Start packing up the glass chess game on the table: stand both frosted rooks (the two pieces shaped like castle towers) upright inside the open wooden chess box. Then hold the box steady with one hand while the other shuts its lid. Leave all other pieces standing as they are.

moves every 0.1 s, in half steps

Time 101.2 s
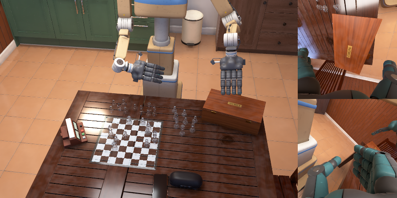C541 R510806659593536507528442424039t500466681i543531684m514531684r486531684l457531684e457751732 L616783602511594468526529592156t500623661i543378666m514378666r486378666l457378666e626734703

hold
hold
hold
hold
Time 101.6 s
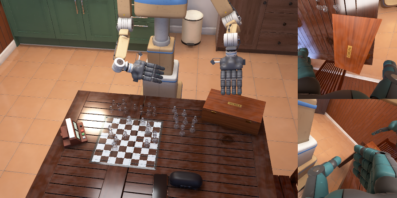C541 R510806660593536507528442424039t500466681i543531684m514531684r486531684l457531684e457752732 L616783602511594468526528592156t500623661i543378666m514378666r486378666l457378666e626734703

hold
hold
hold
hold
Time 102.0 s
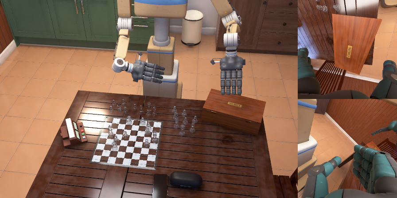C541 R510806660593536507528442424039t500466681i543531684m514531684r486531684l457531684e457752732 L616783602511594468526528592156t500623661i543378666m514378666r486378666l457378666e626734703

done
